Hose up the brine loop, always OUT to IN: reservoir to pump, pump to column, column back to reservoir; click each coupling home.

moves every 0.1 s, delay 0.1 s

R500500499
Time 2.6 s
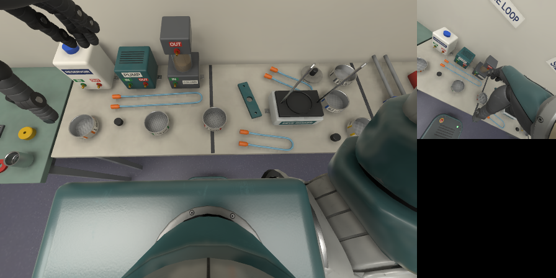C572 R451541286501600500497500600096t515488623i521606624m504606625r487607622l472604602e530475284

hold
Ri501500500r500489501l500498501
Ri502500500m501500500r500458494l502476507
Ri502500500m502500500r502437467l506446496
Rm502500500r503451448l507440468
Rl505463455
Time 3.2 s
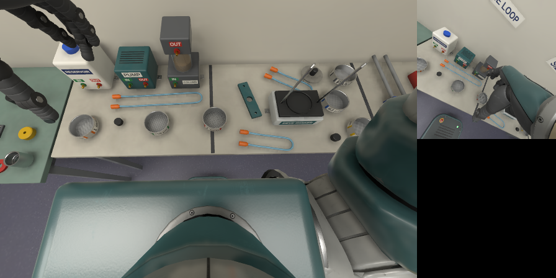C572 R451541286501600500497500600096t515488623i523605624m505606625r488561612l474575609e530475284

Rl501490466
Rl500500486
Rr500501495l500501494
B500502502
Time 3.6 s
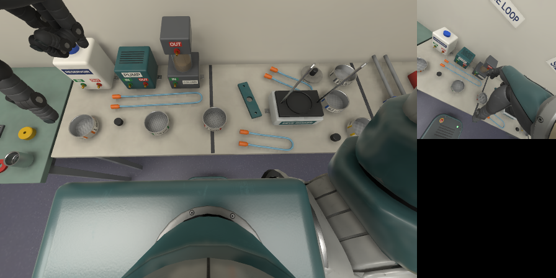C572 R451541286501600500497500600096t515488623i523606624m506606625r490540571l478538563e530475284

B501508506
Rr500500499 B502517513
B503526519
B503535525
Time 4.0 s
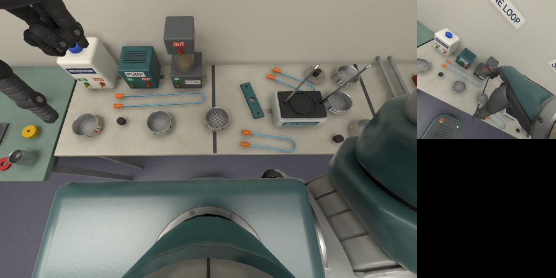C572 R451540286500600500497500600096t515488623i523606624m506606625r490541566l479539560e529475284

B504542531
R498500498 B504547536
B504551539
B504556541
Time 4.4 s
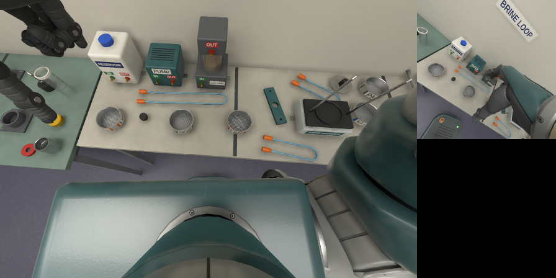C572 R451541286501600500497500600096t515488623i523606624m506606625r490541566l479539560e529476284

B505559544
B505561546
B504562547
B504561546
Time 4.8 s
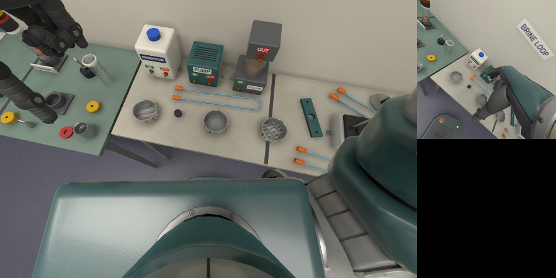C572 R451541285501600500497500600096t515488623i523606624m506606625r490541566l479539560e530475284

B504559544
B505556542
B504552539
B504547536
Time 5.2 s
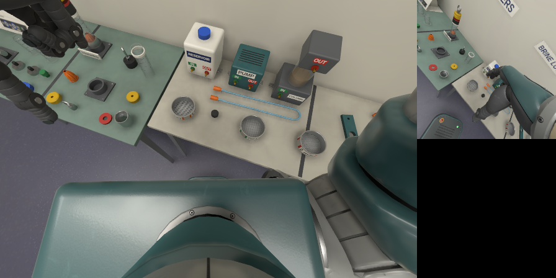C572 R451541285501600500497500600096t515488623i523606624m506606625r490541566l479539560e530475284

B504541531
B504534526
B503527520
B502519514
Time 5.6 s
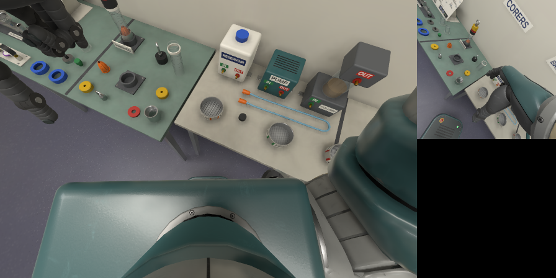C572 R451541285501600500497500600096t515488623i523606624m506606625r490541566l479539560e531475284

B501510508
hold
hold
hold
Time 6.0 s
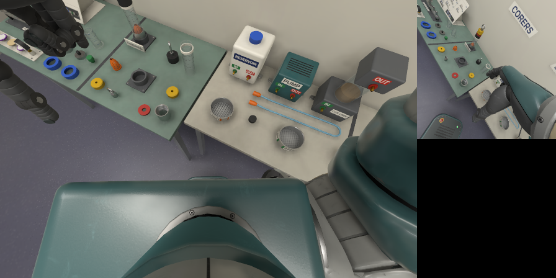C572 R452541285501600500497500600096t515488623i523606624m506606625r490541566l479539560e531475284

hold
hold
hold
Re499505507
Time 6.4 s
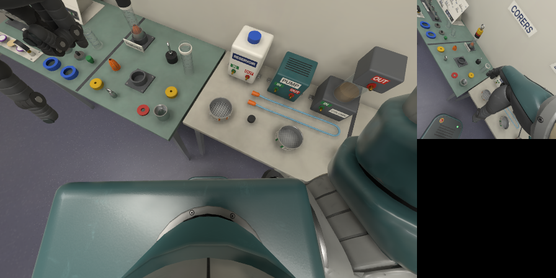C572 R451541286501600500497500600096t515488623i523606624m506606625r490541566l479539560e530475284

Re497510515
Re496513518
R504503502499501500500t500505501i500491501m500494500
R512509505496502501500t500511501i500486501m500489500
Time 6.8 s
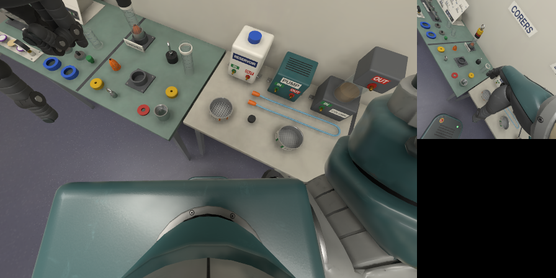C572 R451540286501600500497500600096t515488623i523606624m506606625r490541566l479539560e529479289

R522515510493503503500t500511501i500487500m500488500e527509516
R533522517489504504500t500513500i501489500m500488500e540516523
R541527523486505505500t500512500i501488500m500488500e551526528
R546531526485506506500t500512500i500487500m500488500e559539531
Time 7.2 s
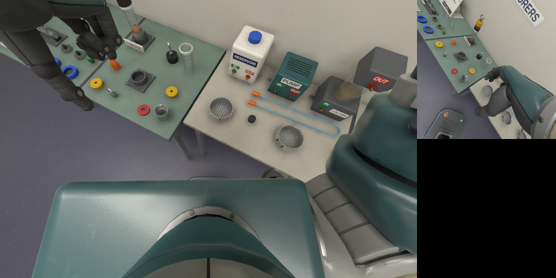C572 R460547290497599489501511599075t515501624i523589625m506593625r490541566l479539560e540484297

R548533526485506506500t500512500i500488500m500488500e564548527
R549534525484506506500t500511500i500495500m500489500e567551517
R548534525484506507500t500504500i500497500m500495500e568551505
R548534525485507507500t500502500m500496500
